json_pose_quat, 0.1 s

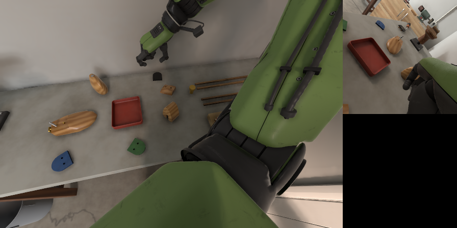R 471 -251 113, 23 4 -97, 19 98 8, 33, tips 16 14 109, 15 80 110, 6 43 74, -10 40 66. Base. Camera 105 -43 427, 40 -33 -86, -63 -78 0
{"arm": {"position": [0.471, -0.251, 0.113], "rotation": [0.113, 0.100, 0.988, 0.031], "gripper": 0.033, "thumb": [0.016, 0.014, 0.109], "index": [0.015, 0.080, 0.110], "middle": [0.006, 0.043, 0.074], "ring": [-0.010, 0.040, 0.066]}, "base": [0.000, 0.000, 0.000]}

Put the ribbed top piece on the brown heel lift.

{"arm": {"gripper": 0.034, "thumb": [0.015, 0.013, 0.110], "index": [0.015, 0.080, 0.111], "ring": [-0.010, 0.040, 0.065]}, "base": [0.012, 0.000, 0.008]}
